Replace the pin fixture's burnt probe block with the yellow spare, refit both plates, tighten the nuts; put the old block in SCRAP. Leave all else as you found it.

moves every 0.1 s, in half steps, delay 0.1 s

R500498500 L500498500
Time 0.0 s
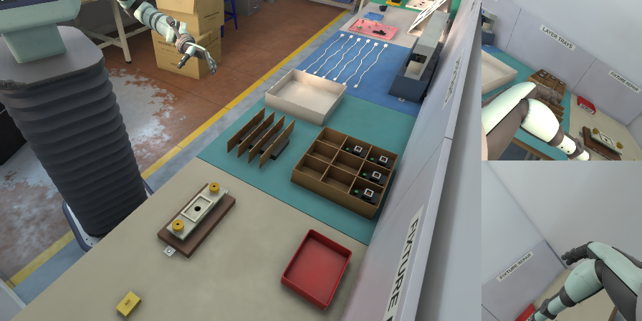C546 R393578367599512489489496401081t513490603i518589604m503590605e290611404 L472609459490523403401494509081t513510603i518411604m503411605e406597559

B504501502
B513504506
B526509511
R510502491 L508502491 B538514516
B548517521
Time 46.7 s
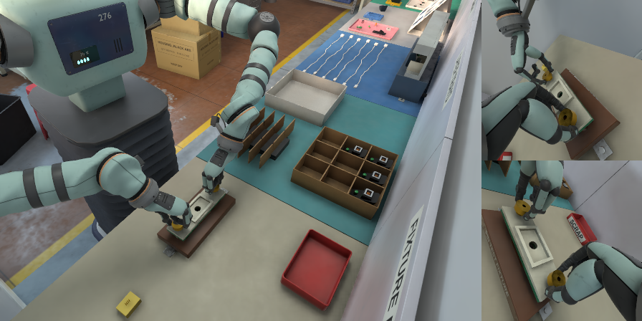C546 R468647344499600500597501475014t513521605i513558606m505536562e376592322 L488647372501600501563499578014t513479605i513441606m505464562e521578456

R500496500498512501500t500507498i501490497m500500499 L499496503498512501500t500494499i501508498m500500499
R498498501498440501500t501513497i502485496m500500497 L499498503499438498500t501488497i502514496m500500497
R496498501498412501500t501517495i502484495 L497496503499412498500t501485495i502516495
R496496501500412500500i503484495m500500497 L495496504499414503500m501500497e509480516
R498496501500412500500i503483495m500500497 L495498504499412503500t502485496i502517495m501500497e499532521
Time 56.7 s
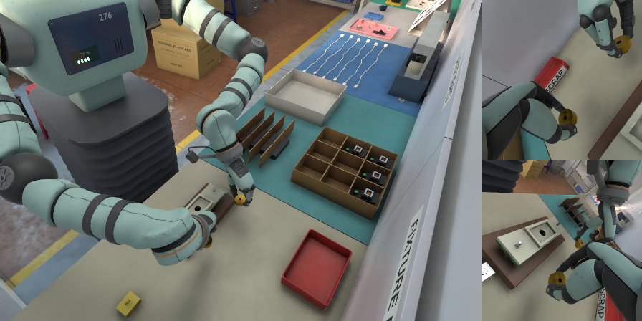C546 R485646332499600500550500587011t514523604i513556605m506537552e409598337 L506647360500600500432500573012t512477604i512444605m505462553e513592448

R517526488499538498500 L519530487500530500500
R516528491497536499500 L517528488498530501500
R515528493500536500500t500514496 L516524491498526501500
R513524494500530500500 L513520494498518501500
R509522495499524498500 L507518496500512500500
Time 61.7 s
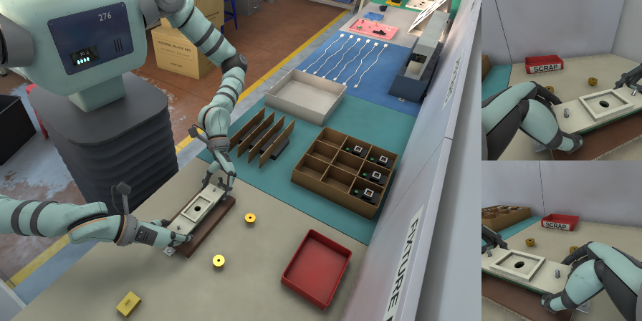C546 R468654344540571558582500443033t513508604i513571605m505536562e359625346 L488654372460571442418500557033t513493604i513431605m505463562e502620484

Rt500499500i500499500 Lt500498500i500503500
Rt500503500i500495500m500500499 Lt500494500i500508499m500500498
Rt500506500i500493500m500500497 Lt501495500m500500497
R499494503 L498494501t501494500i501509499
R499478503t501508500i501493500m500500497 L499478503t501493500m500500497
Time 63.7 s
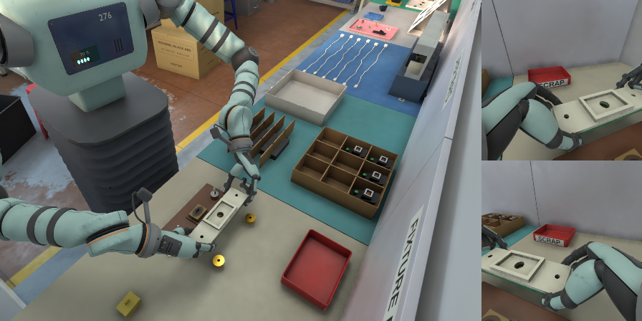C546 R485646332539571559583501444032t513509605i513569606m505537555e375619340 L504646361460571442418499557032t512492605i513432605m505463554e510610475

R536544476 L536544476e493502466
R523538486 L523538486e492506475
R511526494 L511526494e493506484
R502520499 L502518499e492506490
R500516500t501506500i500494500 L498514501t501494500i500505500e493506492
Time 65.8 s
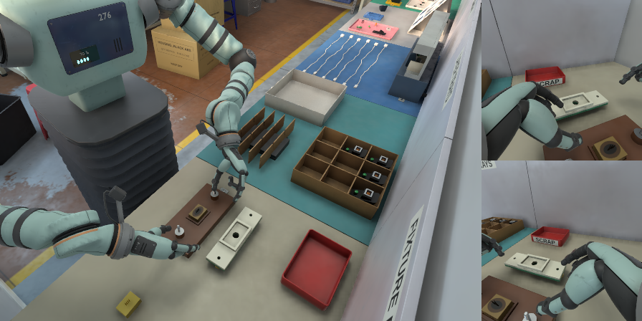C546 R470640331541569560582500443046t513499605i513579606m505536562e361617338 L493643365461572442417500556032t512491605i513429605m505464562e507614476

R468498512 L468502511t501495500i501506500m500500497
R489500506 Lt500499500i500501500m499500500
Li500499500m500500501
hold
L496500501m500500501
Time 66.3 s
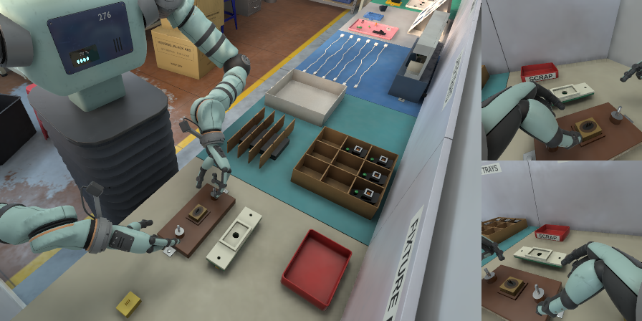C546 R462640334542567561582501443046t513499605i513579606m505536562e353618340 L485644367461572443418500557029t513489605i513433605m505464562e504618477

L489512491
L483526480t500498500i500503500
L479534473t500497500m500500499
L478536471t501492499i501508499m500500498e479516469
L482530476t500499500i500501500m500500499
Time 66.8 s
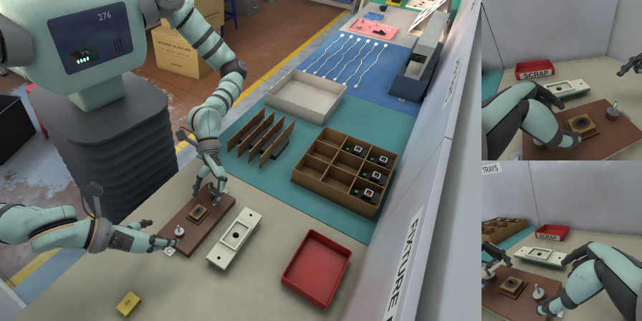C546 R462640334542567561582501443046t513499605i513579606m505536562e353618340 L482650363460572443418500557028t513489605i513433605m505464563e500621473

L486522483t500494499i500506499m500500499
L491510492t499499500i499500501m500500501
Lt500493500i500506500
Lt500496500i500503500
Lt500496500i500505500
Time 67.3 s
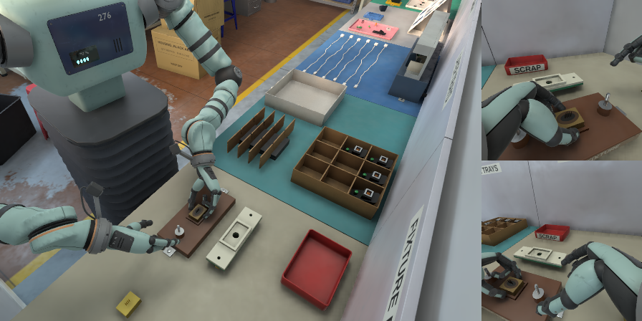C546 R462640334542567561582501443046t513499605i513579606m505536562e353618340 L479655359460572443418500557020t513483604i513438605m505464562e497623469

Lt500501500i500501500
Lt500495499i500505499m500500499
L499486503t501490498i501510498m500500497
L499472503t501486497i501513497
L501458502m500500497
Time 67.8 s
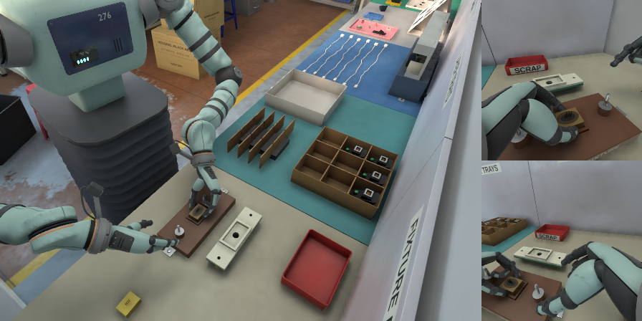C546 R462640334542567561582501443046t513499605i513579606m505536562e353618340 L478654359460572443418500557015t513480604i513441605m505464561e497623469

L501450502t501486497i502513497m500500497
L501452502e518482492
L499460503m500500497
L499474503
hold
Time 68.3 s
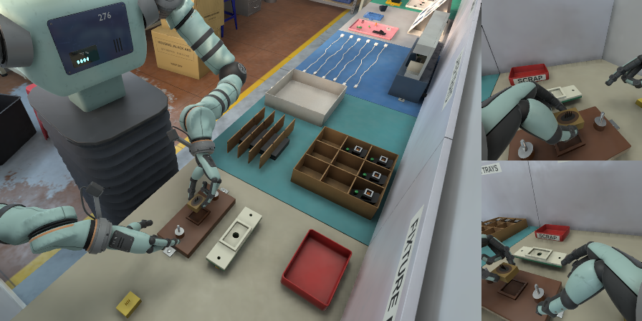C546 R462640334542567561582501443046t513499605i513579606m505536562e353618340 L479643359461572443418500557014t513479604i513442605m505464557e500620468

Lm500500498
hold
R499494503
L498496501m500499499
R501494502e501508491 L498494501e506510494
Re499516485 L501494502e512522492
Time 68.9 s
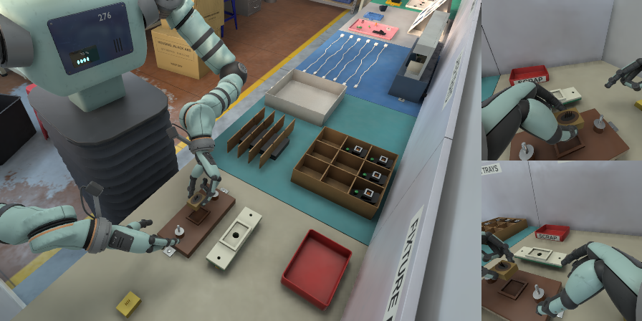C546 R462640334542567561582501443046t513499605i513579606m505536562e353618340 L478642359460572443418500557014t513479604i513442605m505463554e501619467

Re498522482 Le516530491
Re500522481 Le515530489
R499496503e500522481 L499496503e515532487
Re501520483 Le513528487
R499496503e501516485 L499496503e511524488
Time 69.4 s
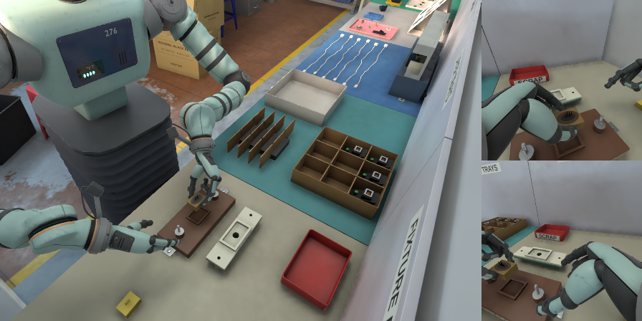C546 R462640334542568561582501443046t513499605i513579606m505536562e352623335 L479642359460572443418500557014t513479604i513442605m505463553e504627465

Re503512491 L499498503e506516492
hold
hold
hold
L499498503
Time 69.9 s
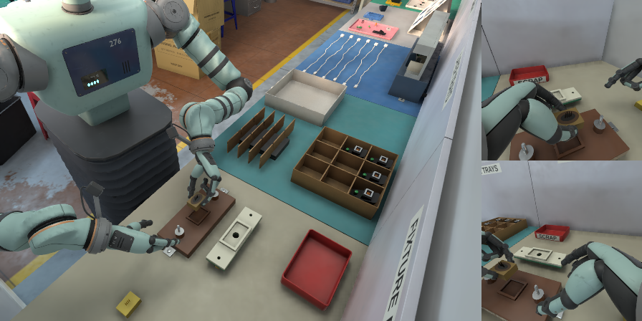C546 R462640334542567561582501443046t513499605i513579606m505536562e352626333 L479642359461572443418500557014t513479604i513442605m505463553e505631463

hold
L503498501
L521498493500494500500
L543498484500484500500
L565500475500476500500
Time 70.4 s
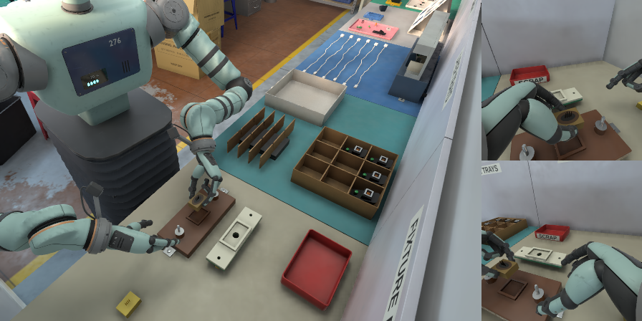C546 R462640334542567561582501443046t513499605i513579606m505536562e352626333 L481642358462572442417500555014t513479604i513442605m505463553e506630463

L584500468502470499500e502492474
L590500466502466499500e502488468
L593498463500466500500e498488463
L593498463500466500500e495486458
L592498466501466497500e493484454
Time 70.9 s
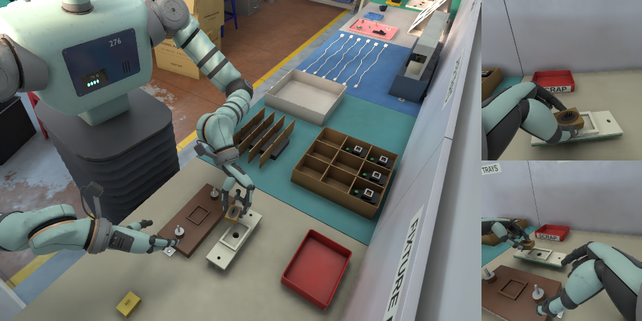C546 R462640334542567561582501443046t513499605i513579606m505536562e352626333 L503643349478573435405499531014t513479604i513442605m505463553e505628456

L592498466501466497500e493478447
L591500464502464499500t502487497m500499499e492474444
L591504464500466500500e490468438
L591508464499468498500e487462435
L586524466501470497500e482456432
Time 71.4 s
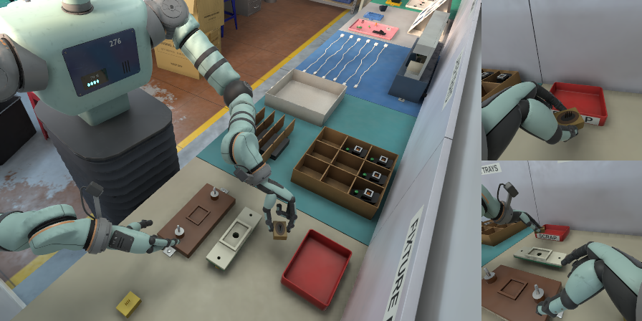C546 R462640334542567561582501443046t513499605i513579606m505536562e352626333 L530644338499574433400499500015t513479604i513442605m505462553e504622442

L576542469501476497500
L562546476499482498500
L544544486500488500500
L525536494500494500500
L511526501499496498500t502489497i501511497
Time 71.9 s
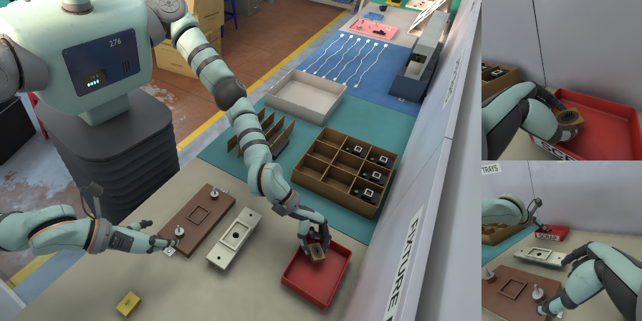C546 R462640334542567561582501443046t513499605i513579606m505536562e352626333 L549655330513575435402499480015t513479604i513442605m505462552e497611424

L501512504499498498500t500496499i500504499
Lt500501500i500499500
L497496505
L498494507t500502500i501498500
L497478511t500502500i500498500
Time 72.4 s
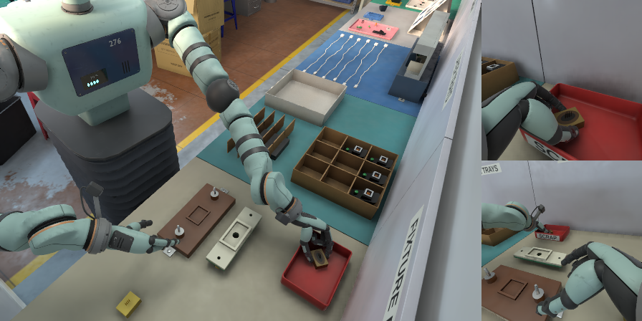C546 R462640334542567561582501443046t513499605i513579606m505536562e352626333 L551659329514574434402500479017t513481605i513440605m505462552e493608419

L495458516t500506500i500495500m500500501
L493440523t500510500i500491500m500501504
L488428527498504501500i500492500m500500505
L468436538498512501500t500505500m500500505e539526561
L446456547498520501500i499498500m500500505e535536575
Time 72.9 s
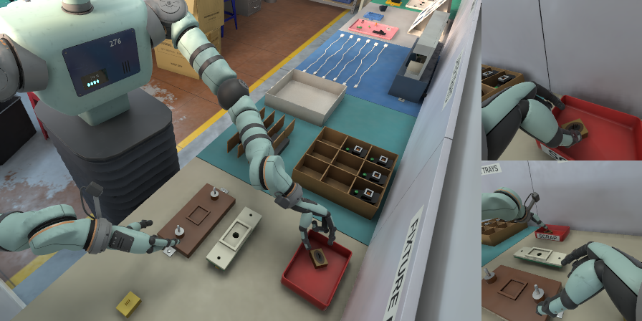C546 R462640334542567561582501443046t513499605i513579606m505536562e352626333 L549648333513574434402500480029t513489605i513432605m505462556e501613430

L441476546498520501500m500501504e522536567
L451486537498518501500m500501504
L471494522498512501500
hold
hold
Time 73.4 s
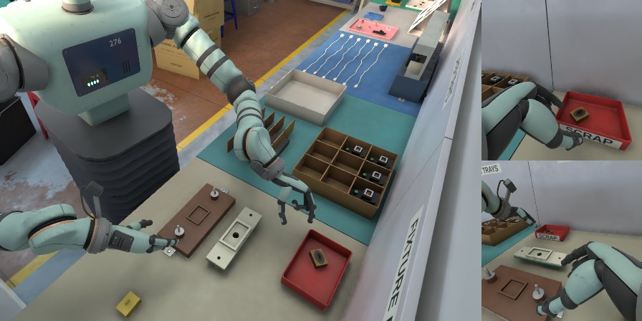C546 R462640334542567561582501443046t513499605i513579606m505536562e352626333 L537641343503573432400500495032t513491605i512430605m505463562e506621445

hold
L499498503
R499498503 L499498503
R499500503e502492508 L499500503e493484498
Re502484514 Le489472499
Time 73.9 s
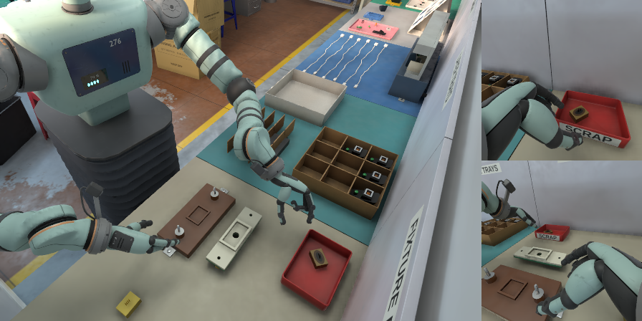C546 R462641334542567561582501443046t513499605i513579606m505536562e352626333 L536642343503573432400499495032t513491605i512430605m505463562e506622446

Re504480518 Le487464500
R499500504500500500500e506482519 Le485464499
Re506480519 Le484462497
R501498502e506480517 L501498502e486464496
Re504482513 L501496502e488472495
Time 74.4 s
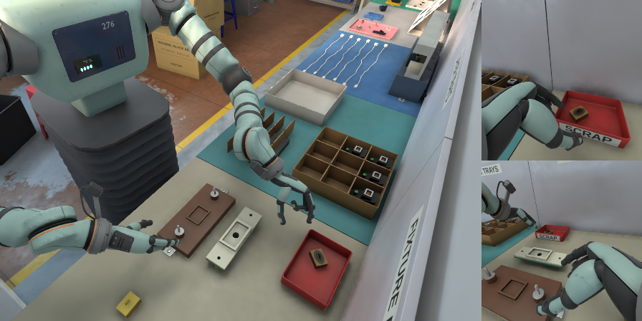C546 R462640334542567561582500443046t513499605i513579606m505536562e353621338 L536641343503573432400500495032t513491605i512430605m505463562e503613446

R499496503 Le491480497
hold
hold
hold
hold
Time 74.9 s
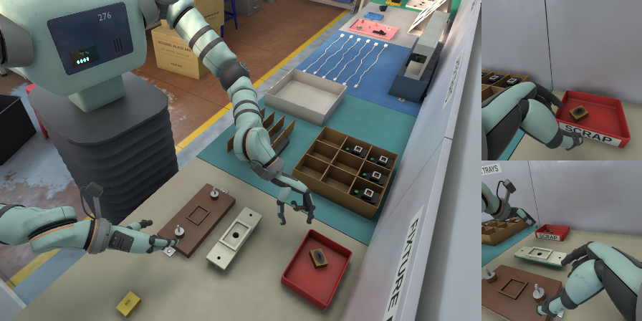C546 R462641334542567561582501443046t513499605i513579606m505536562e353618340 L536642343503573432400499495032t513491605i512430605m505463562e501609446

hold
R498490492498500501500 L482494521498508501500
R495484478494498502500t500502500i500498500 L461494540498518501500
R490486463491498505500t500507500i500493500 L445494558496524501500e518522576
R488494449488498508500t500506500i500496500 L436494567496530501500e521516590
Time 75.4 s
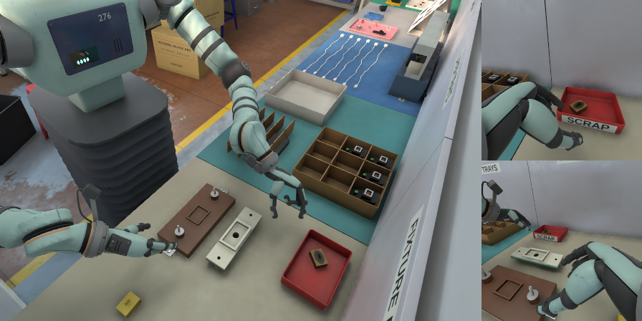C546 R461639330541569560583500444045t513500605i513578606m505536562e353616338 L531641348497572431400499504032t513491605i512430605m505463562e502611452

R485500442486498509500i500497500m500500499 L429496572496534501500e520510592
R484504438484498509500t500499500m499500500 L427496572494536502500e519504591
R483504436484498509500t500503500i500497500 L427494572494536502500e516496587
R486504437484498509500m500500501 L426494570497534503500e514490582
R486504439484500509500i500496500 L426494570497534503500e513482578
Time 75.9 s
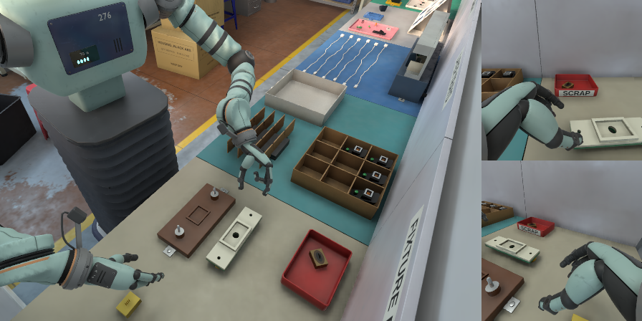C546 R457641313533580551584500446037t513505605i513573606m505536562e355611333 L511640367475569432406500534032t513491605i512430605m505463562e507614477

R486504444486500509500t500503500i500497500 L430496569494534502500e511478572
R487500454488498508500t500503500i500497500 L440496560496530501500
R491500467491500505500t500501500m500500499 L454496545498524501500
R495500485t500506500i500494500m500500498 L475498525
R499498496498500501500t500499500i500500499m500500499 L490498509499504503500
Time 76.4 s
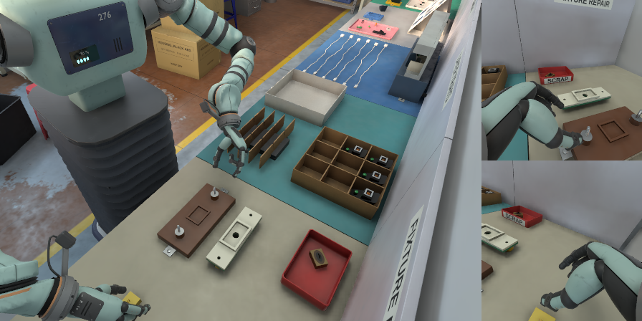C546 R454642300528586542584499446031t513509605i513569606m505536562e358607330 L495640382459567439417500556032t513491605i512430605m505463562e509610494

Rt500505499i500496499
R499496503t500499500i500502500m500500501 L501496502
R496500506
R483516512
R470536518500502500500
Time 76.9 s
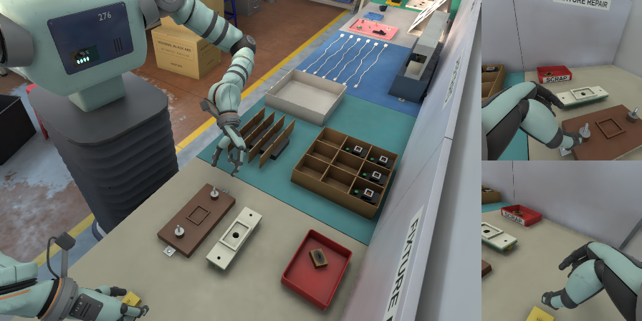C546 R453643300527587542584499446029t513511605i513568605m505536562e358607330 L495640382458567439418500557032t513491605i512430605m505463562e509609495

R463552523
R465560522t500503500i500498500
R480554515t500504500i500496500
R492542507t500502500i500498500
R499522503t500506500i500494500
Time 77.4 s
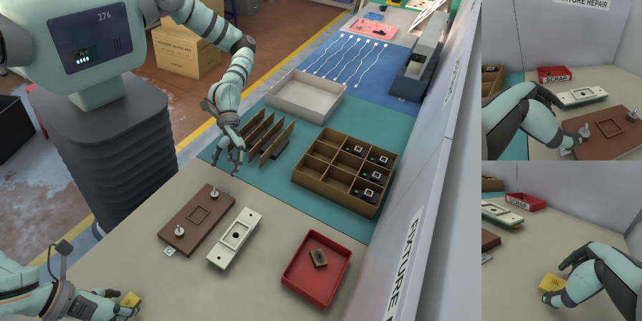C546 R446658304528586542584499446026t513513605i513566606m505536562e351613336 L494640382458567439418500557032t513491605i512430605m505463562e509609495

R500504500501502502500t500511500i500489500
Rt500503499i500496499
R499496503500500500500t501509498i501491498m500500498
Rt500503499i500496499m500501500
R500494500t501508499i501491499m500500499
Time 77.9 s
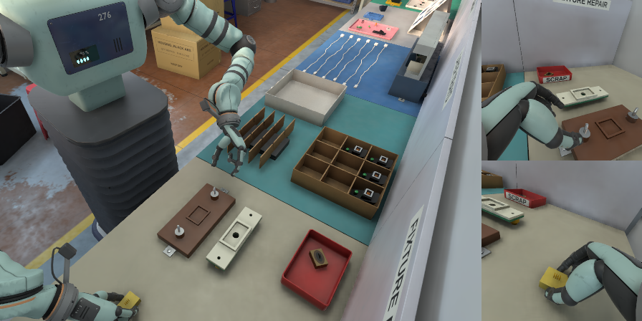C546 R446660304527586542584500445016t513519604i513558605m505536561e352614337 L494640382458567439418500557032t513491605i512430605m505463562e509609495

R500478500t501513497i501487497m500500497
R499458504t501514497i501486496m500500497
R504434511
R511420522m500500497
R528432548i502487497
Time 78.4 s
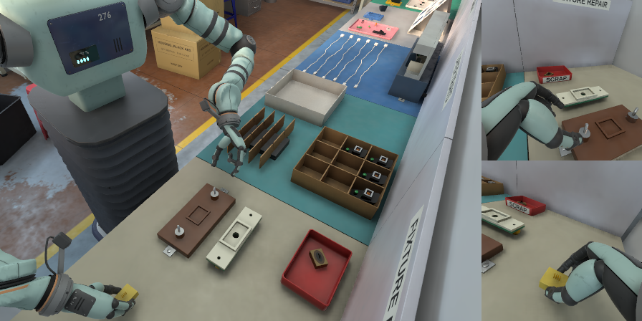C546 R446650306527587542584500445015t513520604i512557605m505537559e350611334 L494640382458567439418500557032t513491605i512430605m505463562e509609495

R543454574500500500500e512504498
R551472586m500500498
R554482590499502498500
R553490592m500500498
R553496592
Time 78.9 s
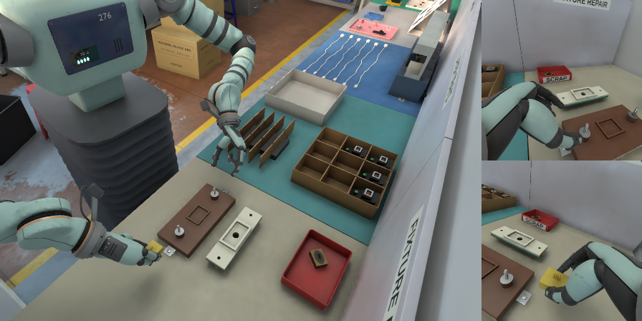C546 R459641326528587541583499444015t513520604i512557605m505537555e354611334 L495640382458567439418500557032t513491605i512430605m505463562e509609495

R553498592
R553500590m500501498
R551502586500502500500e559538533
R548504581
R535518562
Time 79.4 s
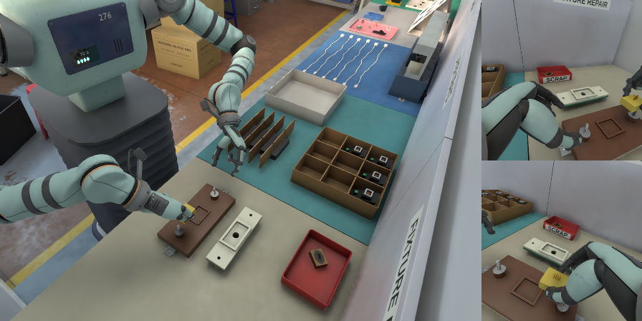C546 R474642350529587541582500443015t513520604i512557605m505538553e368620340 L495640382458567439418500557032t513491605i512430605m505463562e509609495

R521532539
R508542518
R499542504
R496526501
hold
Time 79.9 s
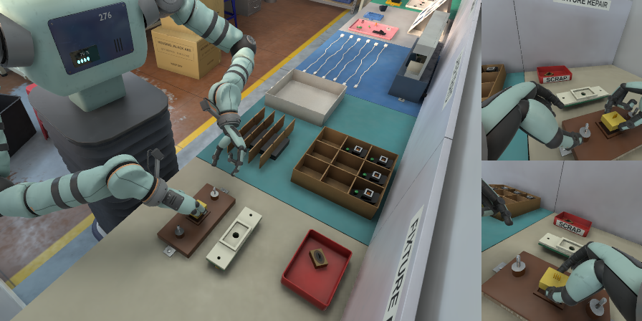C546 R478651358529587541582500443015t513520604i512557605m505538553e373626347 L495640382458567439418500557032t513491605i512430605m505463562e509609495

hold
hold
R499504498
R499510498
R500510500
R498510501t500510498i502490498
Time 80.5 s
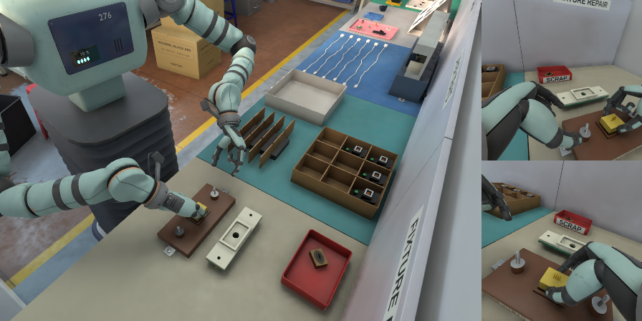C546 R478653357529587541582499443015t513520604i512557605m505538553e372626348 L495640382458567439418500557032t513491605i512430605m505463562e509609495

R498506501t500504499i501497499
R498500501502502499500t500499500i500501500
Rt500499500
Rt500498500i499502500
Rt500498500i499503500
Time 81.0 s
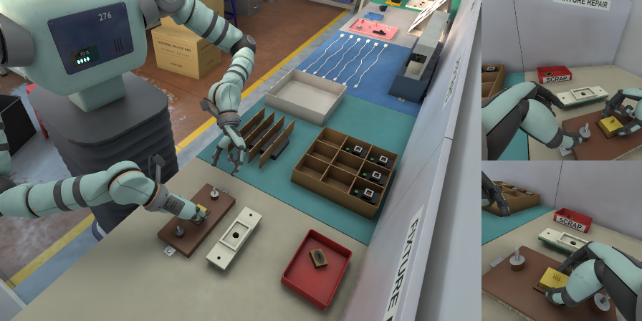C546 R478655357529586541582500443018t512518604i513558605m505538553e372627349 L495640382458567439418500557032t513491605i512430605m505463562e509609495

Rt501494500i500507500m500500501
Rm500499505
Rt500497500m500498506
Rm500499506
R498492501t500499500i500502500m500500505 L499498498t499503500i500497500
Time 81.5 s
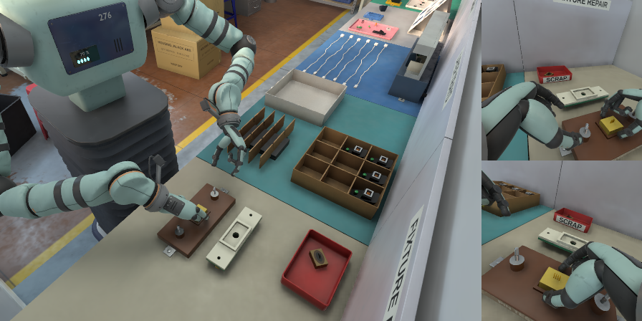C546 R478655357529586541582500443026t513513604i512565605m505537556e372627349 L495640382457567439418500557032t513491605i512430605m505463562e509609495

R497474497t500495500i500505500 L509498489t499509500i500492500
R495454491t500498500i500502500m500500503 L518500477501500497500t499510500i500491500
R496438480502500499500t500493500i500506500 L531502465t500508500
R501434464505498496500t500490500i500510500 L540504455503498497500
R516460438510498492500t500490500i500510500 L545504450
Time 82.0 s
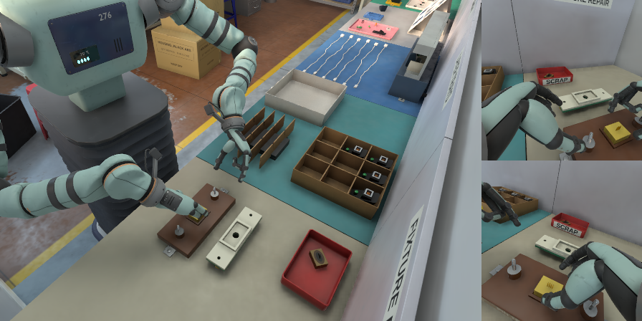C546 R478646355529586542582500442031t513509604i512569605m505536562e372624345 L499641377458567439418500557045t512500605i512422605m505463562e511608490

R528488413515498489500t500493500 L546504447504498499500e517478444
R535500400519498487500 L547506449503498497500
R535504402518500486500 L541512453
R531518414515500487500 L529526465501500497500
R525530429511500490500 L517536480
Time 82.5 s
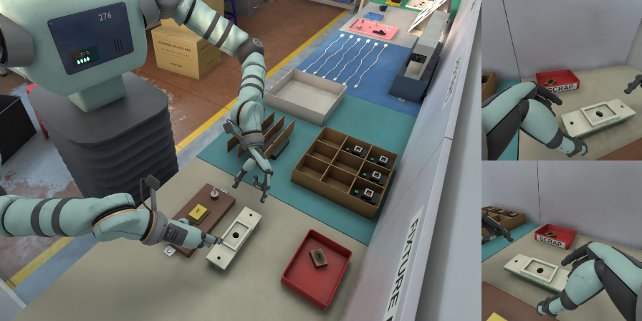C546 R486642333536576554583500444046t513499605i512579606m505536562e378616337 L512644363460570441417500556047t513502605i512421605m505463562e514604476

R514544460506500494500 L506536494502498499500
R505550490 L502532499
R499532503 L499518503
hold
hold
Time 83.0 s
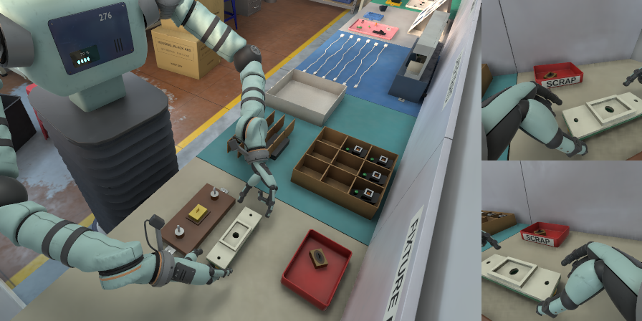C546 R490653323539571559583500445046t513499605i512579606m505536562e385616339 L514653360460571442417499555047t513501605i512421605m505463562e511608472

R499498503
R501500504t500502500i500498500 L497498499t500498500i500502500
R506510513t500503500 L492508490
R511518520t500507501i500494501m500500498 L488518483t500494501i500506501m500500498
R511520522500502500500t500501500i501500500m500501500 L487520481500502500500t500499500i501500500m500501500
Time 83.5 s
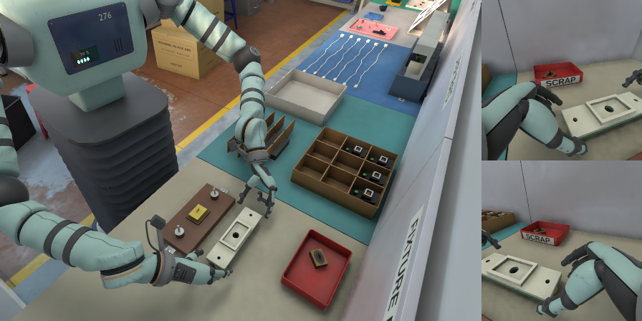C546 R490654324539571559583499445044t513500605i512578606m505536562e386617340 L514654359461571441417499555045t513500605i512422605m505463562e511609471

R508516518t500504500i500496500m500500499 L489516485t500497500i500503500
R504508511t500498499i500502499m500500501 L491506492t500502499i500499499m500500501
Rt500502500i500499500 Lt500500499i500501500
Rt500498500i500502500 Li500498500
Rt500502500i500498500 Lt500498500i500503500
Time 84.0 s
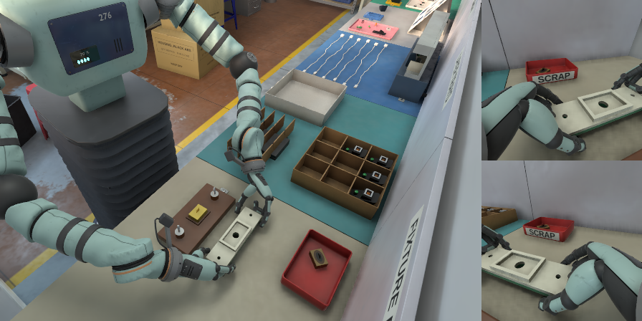C546 R492658327540571558583500444040t513503604i513575605m505536562e388619343 L512658356460571442417499556042t513498604i513425605m505464562e508611467

Rt500507500i500492500 Lt500493500i500509500
Rt500502500i500499500 Lt500494500i500510500
Rt500506500i500495500m500500498 Li500504500
Rt500502500i500498500m499500500 Lt500501500i500499500
Rt500503500 L499498503t500496500i500503499m500500499
Rt501500500i500499500m500500501 Lt500494500i501507499m500500497
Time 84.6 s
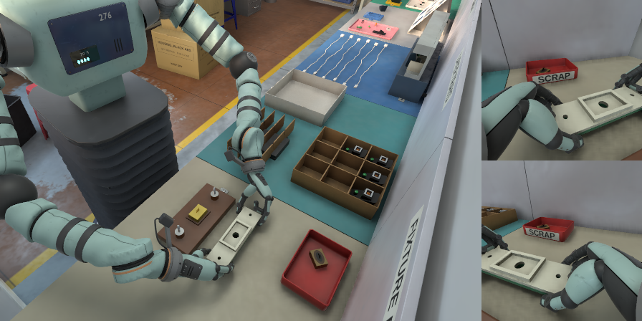C546 R492658327540571558583500444033t513508605i513571606m505536561e388619342 L512658356460571442417499556035t513494604i513430606m505463562e508611467

Rt500505500i500495500m500500499
Rm501500497 L498496501t500492500i500508500m500500497
R499490503t500507500i501493500 L498490501m500500497
R499480503m500500497 L499480503
R498462501m500500497 L499462503m500500497
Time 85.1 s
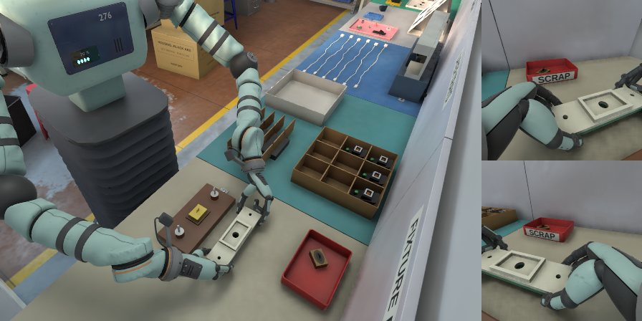C546 R492657327540571558583500444032t512509605i513570606m506536559e388619342 L512657356460571442417499556032t512493604i512432605m505463558e508611467

R495448504 L495448504e518476505
R478446516i500494499m500500497 L480446515e515482514
R459450528 L461450528m500499498e507496527
R442466540 L443468539e497512535
R431484548m500501498e428520511 L431486548e488524540
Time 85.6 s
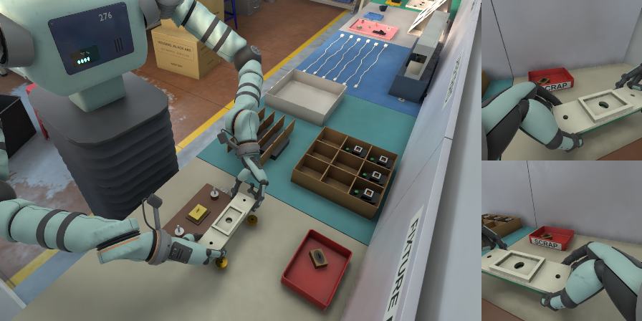C546 R487645331540571558583499444032t513509605i513569605m505536556e380617338 L506645360460571442417499556033t512493604i512432605m505463555e511607471

R426494551502500499500 L428494549500502500500e483528539
R429496548 L431496548e480526536
R445504539 L447504536e481522527
R463508527500500500500 L464508524
R481506513 L481506513
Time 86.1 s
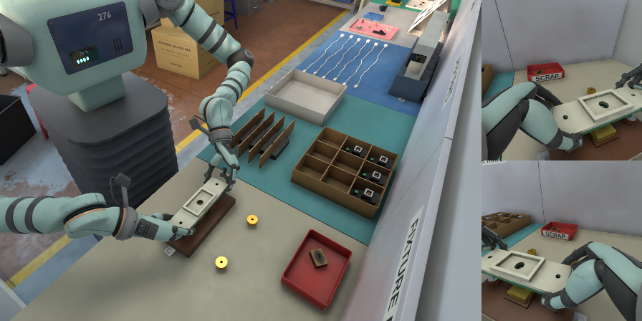C546 R470645343541571558582499443032t513509605i513569605m505537554e361621342 L489645371460571442417500556033t512493604i512432605m505462554e507615481

R493500504
hold
hold
R499504503500502500500 L501504502498502501500
R499512504 L501510504498504501500
